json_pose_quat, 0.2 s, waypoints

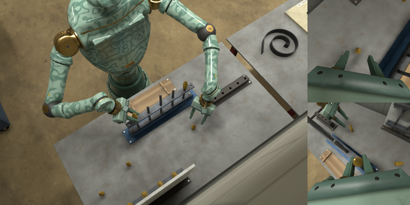R 456 -144 209, 42 50 -76, 76 -65 0, 24. L 606 129 84, 22 -45 -86, -90 -44 0, 56. Base. Camera 868 -253 1394, -33 17 -93, 55 83 -4
{"right": {"position": [0.456, -0.144, 0.209], "rotation": [0.146, -0.851, -0.394, -0.314], "gripper": 0.024}, "left": {"position": [0.606, 0.129, 0.084], "rotation": [0.137, 0.820, -0.510, 0.221], "gripper": 0.056}, "base": [0.000, 0.000, 0.000]}

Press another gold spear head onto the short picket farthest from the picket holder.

{"right": {"position": [0.458, -0.144, 0.209], "rotation": [0.146, -0.855, -0.394, -0.305], "gripper": 0.042}, "left": {"position": [0.613, 0.116, 0.054], "rotation": [0.137, 0.820, -0.510, 0.220], "gripper": 0.051}}
